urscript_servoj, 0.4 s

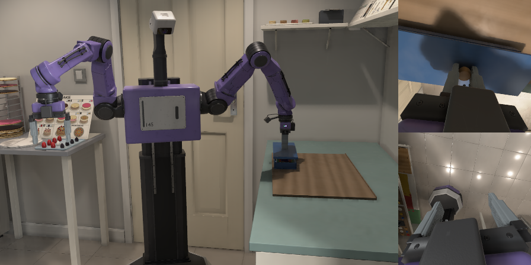R joints 152 -3 -26 85 40 -85 -3, 521 -388 1064, 0 0 -100, 0 -100 0, 94. L joints 148 28 -92 124 66 -50 -51, 42 591 872, 1 0 -100, 95 -31 1, 25. Torso joints 692. Camera 1881 -90 1344, -97 14 -20, 14 99 -2
servoj([2.6573, -0.0511, -0.4624, 1.4825, 0.6949, -1.4832, -0.0522]) # right
rq_move(0) # right
servoj([2.5839, 0.4824, -1.6036, 2.1670, 1.1557, -0.8787, -0.8933]) # left
rq_move(188) # left
set_torso([0.692])

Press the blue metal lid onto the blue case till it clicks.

servoj([2.6579, -0.0510, -0.4631, 1.4828, 0.6943, -1.4824, -0.0531]) # right
servoj([2.5963, 0.5647, -1.6425, 2.1283, 1.1804, -0.8600, -0.9702]) # left
rq_move(255) # left
